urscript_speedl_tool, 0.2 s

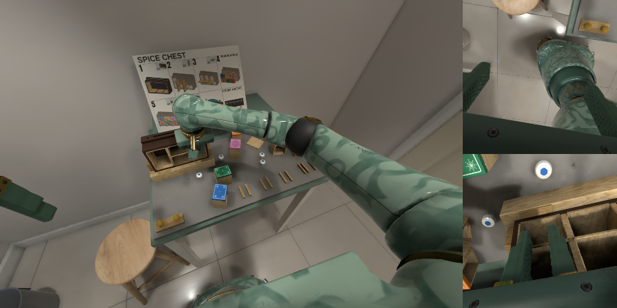R -123 418 388, -8 97 23, -94 0 -35, 20. L -327 220 69, 0 100 0, 96 0 27, 110. Base. Head -16 48. Camera 1346, 0 74 67, 100 0 0

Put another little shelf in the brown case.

speedl(in_tool([0.072, -0.001, -0.016, 0.00, 0.00, 0.00]), a=5) # right
rq_move(209) # right
speedl(in_tool([0.000, 0.000, 0.000, 0.00, 0.00, 0.00]), a=5) # left
rq_move(0) # left
set_base([0.000, 0.000, 0.00])
set_head([0.00, 0.00])
